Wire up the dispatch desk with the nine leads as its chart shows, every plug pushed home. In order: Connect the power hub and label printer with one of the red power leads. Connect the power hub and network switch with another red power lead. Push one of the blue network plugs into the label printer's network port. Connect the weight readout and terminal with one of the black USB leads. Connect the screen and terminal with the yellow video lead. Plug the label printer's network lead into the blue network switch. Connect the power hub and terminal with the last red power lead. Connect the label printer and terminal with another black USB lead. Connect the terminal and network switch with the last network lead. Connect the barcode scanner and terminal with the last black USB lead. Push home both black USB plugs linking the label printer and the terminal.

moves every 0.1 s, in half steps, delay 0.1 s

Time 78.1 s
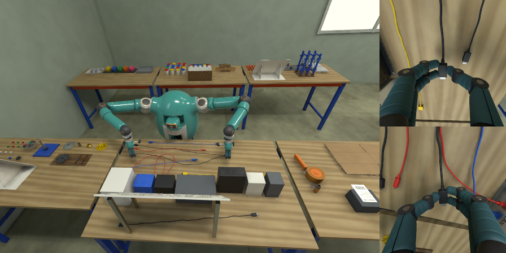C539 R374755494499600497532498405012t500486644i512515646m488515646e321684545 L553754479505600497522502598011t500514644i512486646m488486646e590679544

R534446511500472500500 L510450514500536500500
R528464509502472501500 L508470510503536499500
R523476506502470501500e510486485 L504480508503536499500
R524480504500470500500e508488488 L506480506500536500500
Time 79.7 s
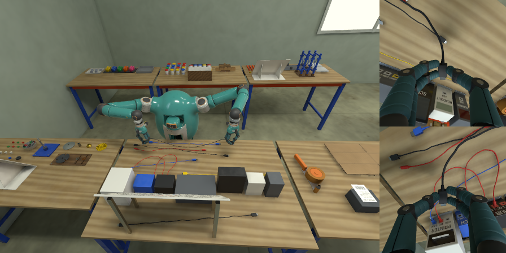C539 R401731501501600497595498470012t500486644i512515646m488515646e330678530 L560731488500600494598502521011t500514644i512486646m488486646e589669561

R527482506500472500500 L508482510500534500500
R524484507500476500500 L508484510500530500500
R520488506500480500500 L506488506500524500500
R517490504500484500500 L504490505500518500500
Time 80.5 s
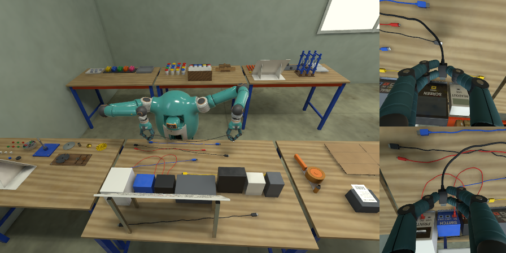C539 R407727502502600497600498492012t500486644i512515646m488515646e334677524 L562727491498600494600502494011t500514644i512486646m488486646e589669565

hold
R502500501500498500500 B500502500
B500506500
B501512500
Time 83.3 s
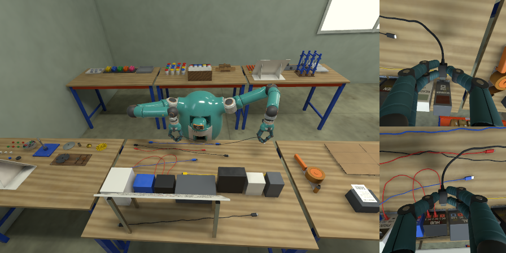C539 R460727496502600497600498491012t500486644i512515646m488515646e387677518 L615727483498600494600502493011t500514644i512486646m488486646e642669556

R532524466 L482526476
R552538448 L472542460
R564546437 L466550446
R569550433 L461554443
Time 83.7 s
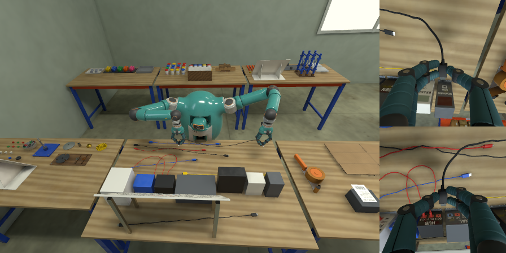C539 R469733488502600498600498491012t500486644i512515646m488515646e397682506 L610734476498600495600502493011t500514644i512486646m488486646e643672545

R569550433 L459552442
R569550433 L459552442
R569550433 L461554443
R569552433 L461554443
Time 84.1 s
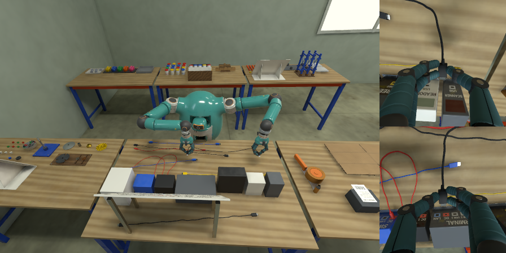C539 R485746471501600498600499491012t500486644i512514646m488515646e413690494 L600747462497600495600502493011t500514644i512486646m488486646e641681529

R569552433e575526466 L461554443
R569550433e579524471 L459552442
R566548433498500499500e582526475 L461552443
R559548436 L466548446
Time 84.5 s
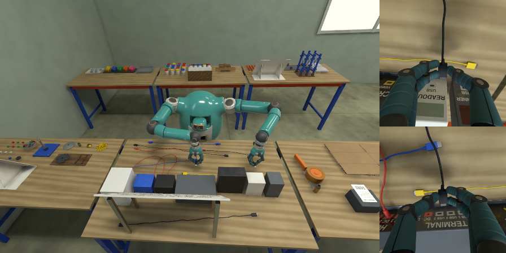C539 R500757457501600498600499491012t500486644i512514646m488515646e430696487 L591758450497600495600502493011t500514644i512486646m488486646e636690513

R549546441 L472542452
R535536454 L478530461
R522528467 L486522471e478512471
R512516479 L491512482
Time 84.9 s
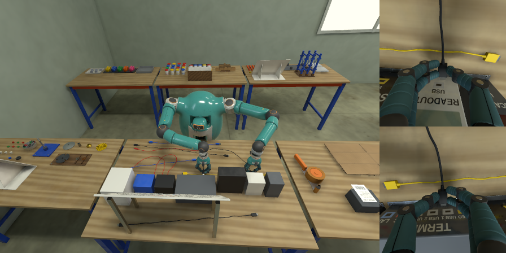C539 R508765446501600498600499491012t500486644i512514646m488515646e442701485 L587766441497600495600502493011t500514644i512486646m488486646e630695505

R507508490 L495506489
R503504495
hold
hold
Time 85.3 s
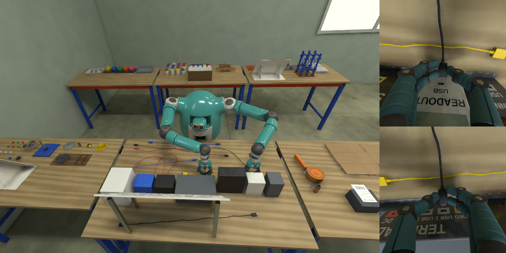C539 R509766445501600497600498491012t500486644i512514646m488515646e444702485 L586767440497600494600502493011t500514644i512486646m488486646e629696504

hold
L500500500
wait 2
R498502496501500498500 L499502494502502501500
R497502491501500496500 L497502491502506501500
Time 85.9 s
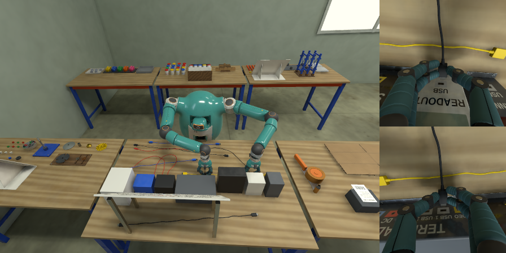C539 R509766445502600497600498491012t500486644i512514646m488515646e444702485 L586767439497600495600503492011t500514644i512486646m488486646e629696504

R496504488499500494500 L496502488501506503500
R496502488501500496500 L499502487502506504500
R497502491 L501502488
R500500493 L499502490
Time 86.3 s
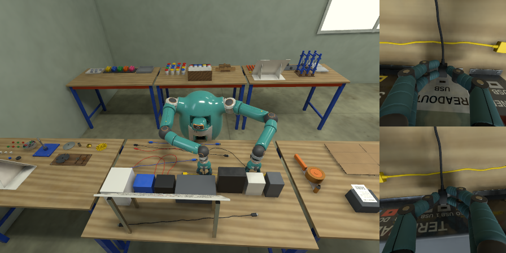C539 R508767442505600498599495491012t500486644i512514646m488515646e443703486 L585768437495600496599505488011t500514644i512486646m488486646e628697502

R502500494 L499500494
R501500496 L499500494
R499500494498500499500 L500498493
R499500494
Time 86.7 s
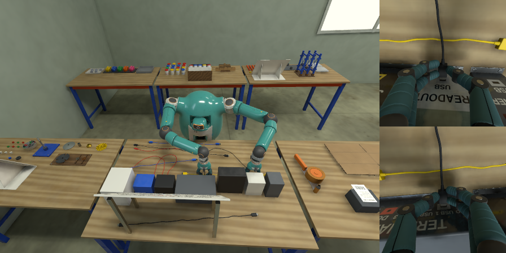C539 R508767441505600497599495491012t500486644i512514646m488515646e444703486 L585768435495600496599505488011t500514644i512486646m488486646e627698501

R499500494 L499500494
R500500493 L500500493
R500500493
L499500494
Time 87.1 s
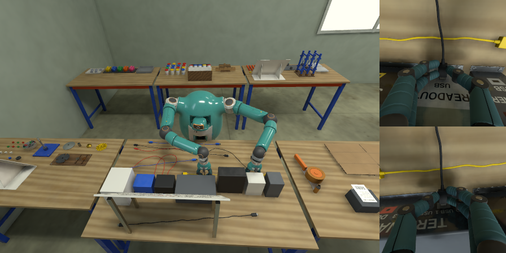C539 R508767440505600497599494491012t500486644i512514646m488515646e444703485 L585767435495600496599505488011t500514644i512486646m488486646e626698500

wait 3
R498500492 L498500492497500501500t500472485
R499500487 L499502487
R498500484 L500502486497500501500
R498502482500500500500 L498502484496500502500
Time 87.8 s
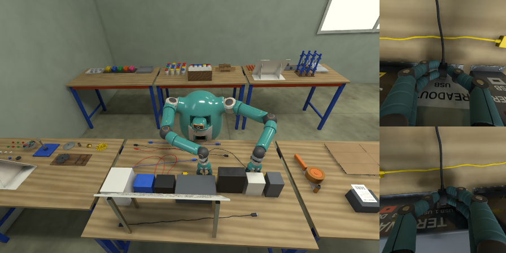C539 R508767440505600498599494492012t500486645i512514646m488515646e445703485 L585768434495600496599505488011t500515644i512486646m488487646e626698500

R498502482 L499500483
R498500482 L499500480496500499500
R497500479497500501500 L499502480496500499500
R497502479 L499502480
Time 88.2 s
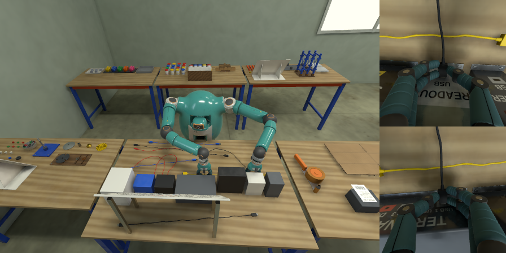C539 R508767439505600499600495492012t500486645i512514646m488514646e446703485 L585767433495600494599505488011t500515644i512486646m488487646e626698500

hold
L499502487
R499502490 L498502492
R498502496 L498502499
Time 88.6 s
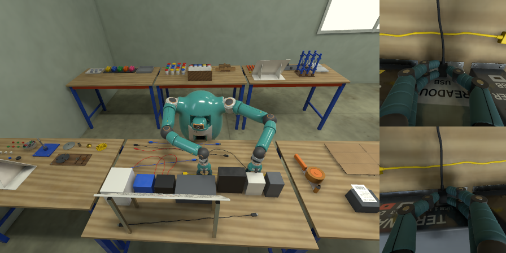C539 R508767439505600497600495493012t500485645i512514646m488514646e446703485 L585767433495600494599505488011t500515644i512486645m488487646e626698500

R498502499t500522490 L499502502
R500500500 L501502503
hold
R498500499
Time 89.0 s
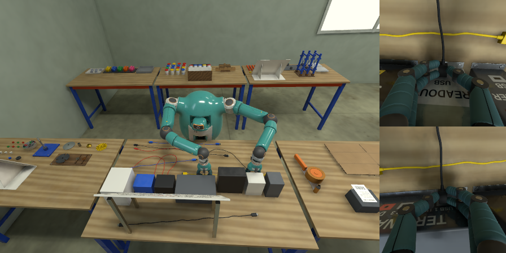C539 R508767439505600497600495492012t500485645i512514646m488514646e445703485 L585768433494600493599505488011t500515644i512486645m488487646e627698501

Rt500521491i500480491m500482492
Rt500520491
Ri500481491
Rt500519492m500483493
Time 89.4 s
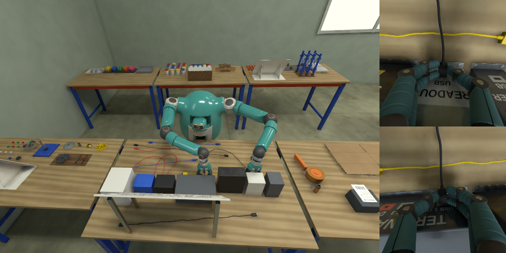C539 R508767439505600497600495492012t500485645i512514646m488514646e445703485 L585768433494600493599505488011t500515644i512486645m488487646e627698501

Rt500518492i500482492m500484493
hold
Ri500483492
R499500497t500517492
R499500494502502501500
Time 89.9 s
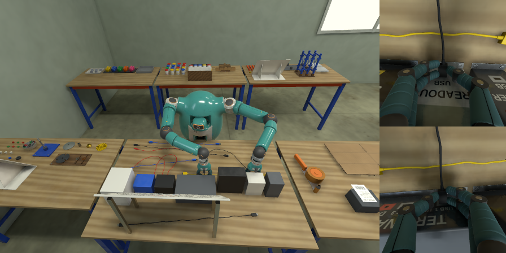C539 R508767439505600497600495492012t500485645i512514646m488514646e445703485 L585768433494600493599505488011t500515644i512486645m488487646e627698501

R500500493
R499500490501502503500
R499500487t500520491i500483492 Lt500472485i500527485m500524488
R497502486
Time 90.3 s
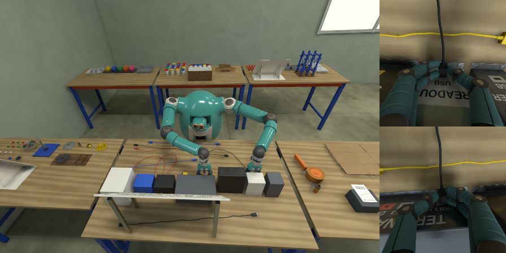C539 R508767439504600498600496492012t500484645i512513646m488514646e447703485 L585768433494600493599505488011t500515644i512486645m488487646e627698501

R498502484499504502500
hold
R497502483t500522489i500484494
R498502484
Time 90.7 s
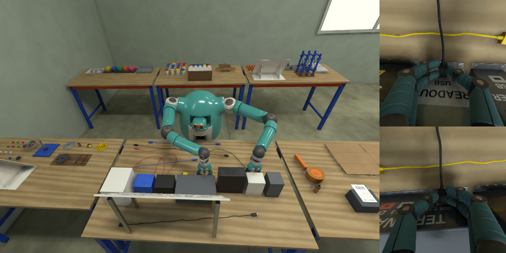C539 R508767439504600497600496492012t500484645i512513646m488514646e447703485 L585768433494600493599505488011t500515644i512486645m488487646e627698501

R498502489
R498500496
R498500499
R500500500
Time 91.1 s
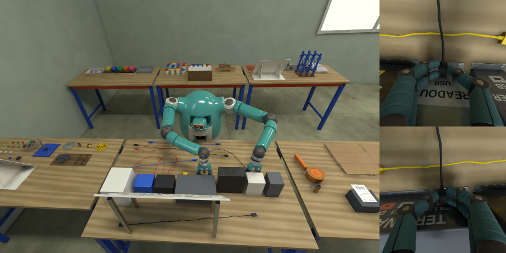C539 R508767439504600497600496492012t500485645i512514646m488514646e446703485 L585768433494600493599505488011t500515644i512486645m488487646e627698501

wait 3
R500500500502502501500
hold
hold
R501500498503502507500t500511495i500491497m500492497 L500500500500498500500t500485494i500514494m500512495
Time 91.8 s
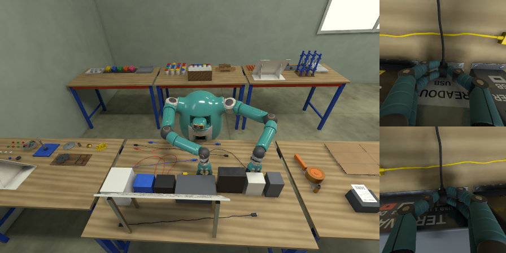C539 R508767439503600497600497491012t500485645i512514646m488514646e446703485 L585768433494600493599505488011t500515644i512486645m488487646e627698501

R501500498502502511500t500499500i500499500m500499500 Lt500501500i500501500m500501500
R501500498502502508500t500498500i500501500m500501500 Lt500501500i500499500m500499500
R501502498t500498500i500503500m500503500 Lt500502500i500497500m500497500
Rt500497500i500504500m500504500 Lt500503500i500497500m500497500
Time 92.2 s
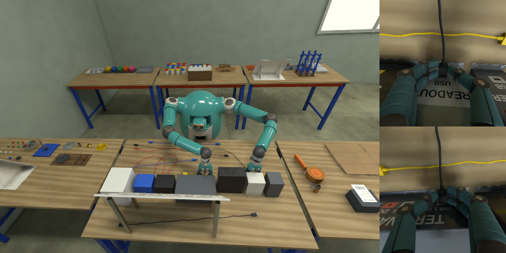C539 R508767439498600498600501491017t500482645i512516647m488516646e449702485 L585768433494600493599505489016t500518645i512484646m488484646e627698501

R499500497t500495500i500506500m500507500 L500500500t500505500i500495500m500494500
R501488503t500495500m500508500 L501488503t500505500i500495500
R499474509502502501500i500504500m500508500 L506474509500498500500m500496500
R486458529502512501500m500506501e468470498 L522458529500488500500t500501501i500497501
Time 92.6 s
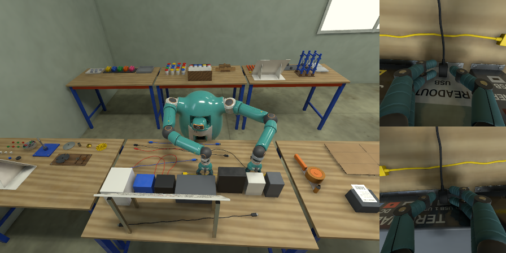C539 R508763440498600498599502489029t500477645i512522647m488524646e448701485 L586764435494600493599505491027t500523645i512479646m488479646e628697502

R471456548500522500500m500501501e444468501 L537454546500478500500
R468468541500530500500m500498500e446480505 L537468539500470500500m500499500
R472486524500534500500m500497500e463490504 L529484522500466500500
R477502513503536499500 L521500509501464498500t500501500
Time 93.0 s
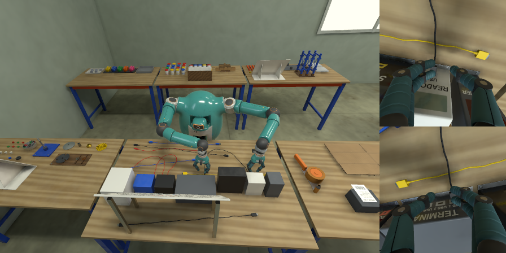C539 R502758448498600498595502470029t500477645i512522647m488524647e438696486 L593758442496600492599505510028t500523646i512477647m488478646e634691510

R480500508501536498500 L518500502501464498500
R481498511500536500500 L517498504500464500500
R478498514500536500500 L519500508500464500500
R477500516500536500500 L522500507500464500500
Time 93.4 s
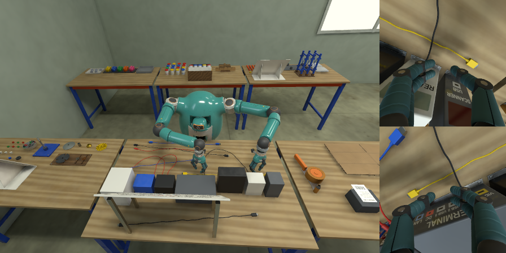C539 R497757451498600499581501442029t500477645i512522647m488523647e432696487 L597758443500600491592504540029t500524646i512477647m488478646e635690512

R476502518498536499500 L522500507501464498500
R477500516498534499500 L521500509501464498500e505490511
R477498516500534500500 L519500511500464500500e505488511
R478500514500536500500 L521500509500464500500
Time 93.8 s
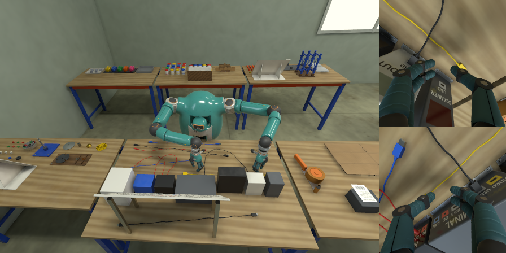C539 R492757454498600498563500423029t500477645i512522647m488523647e426696488 L602758445503600492577503564029t500524646i512477647m488478646e636689514

R478502512500536500500 L522502507502466501500
R478500507500536500500e477492509 L520500506502466501500
R477500506500536500500 L518500505500464500500
R478500504498536499500 L518502505501464498500
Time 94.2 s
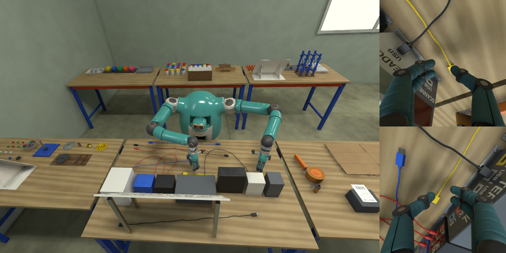C539 R487757456498600498540499408029t500477645i512522647m488523647e421695490 L606758446504600493557503582029t500524646i512477647m488478646e637688516

R479502503498536499500 L518504502501464498500
R483504501500536500500 L516504498500464500500
R482506495500534500500 L517506497500464500500
R472516496500530500500 L526514498500468500500
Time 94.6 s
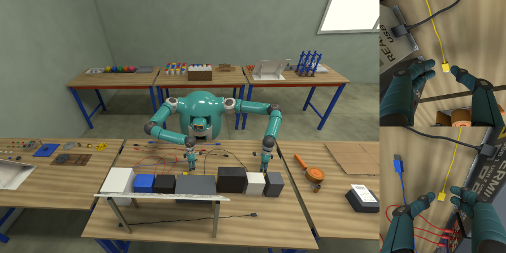C539 R483758456498600498517499401029t500477645i512522647m488523647e417696492 L610759446506600495536503593029t500524646i512477647m488478646e637689516

R462526496500526500500 L534526496500472500500
R463534494499522502500 L535532494500478500500
R471536493499516502500 L528534494500484500500
R482526495500510500500 L518526495500490500500
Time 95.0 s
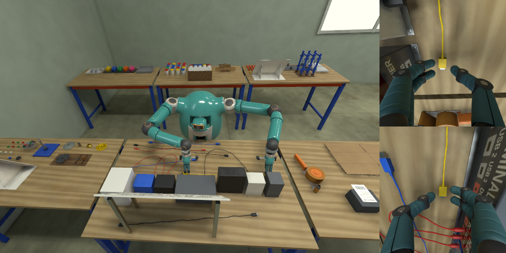C539 R475766455498600498500498400029t500477645i512522647m488523647e413699494 L617766445507600496519502598029t500524646i512477647m488478646e638691516

R491514496 L509514497
R495506497 L503506499500498500500
R498504499500500500500
R500500500 L500500500
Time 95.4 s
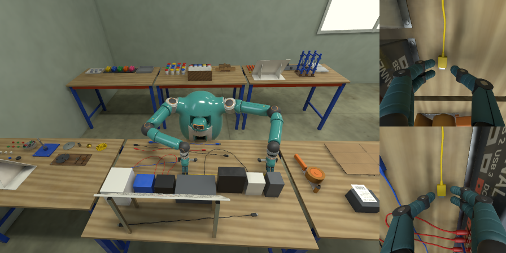C539 R475767454498600498499498400029t500477645i512522647m488523647e412701494 L618767445507600497517502598029t500524646i512477647m488478646e637692516

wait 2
R499508502500504500500 L500508500
R498518503500506500500 L498518499
R498528503500508500500 L498528499501502498500
R499530502498508499500 L498530499
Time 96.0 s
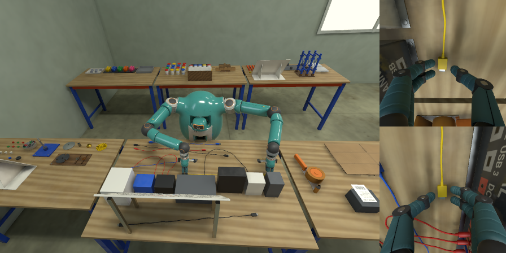C539 R474770455498600498495498400029t500477645i512522647m488523647e412702494 L617771444507600497518502598029t500524646i512477647m488478646e637693515

R499528502e499508502 L500528500
R499522502 L500522500
R500514500 L500514500
R500510500 L500510500
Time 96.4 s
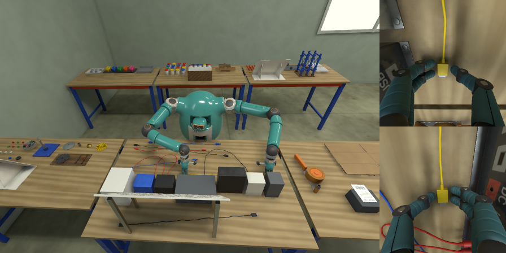C539 R474775455498600498493498400029t500477645i512522647m488523647e412704495 L617776444507600497518502598029t500524646i512477647m488478646e637695514

hold
hold
Lt500499500
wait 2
Rt500504500i500495500m500495500 L500502500t500495500i500505500m500504500
hold
Rt500504500i500495500m500495500 L500500500t500495500i500506500
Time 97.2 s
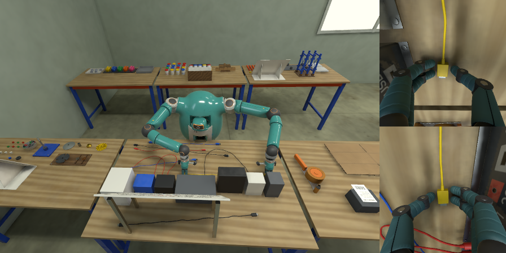C539 R474775455498600498493498400026t500478645i512521647m488521647e412704495 L617776444507600497518502598026t500522646i512479647m488479646e637695514

Rt500504500i500496500m500496500 Lt500496500i500505500m500504500
Rt500501500i500499500m500499500 Lt500492497i500506498m500505499
R500500500t500515494i500488495m500488495 Lt500479490i500516493m500515494
R499492502t500529485i500478490m500478490 L501492503t500470483i500524489m500523490
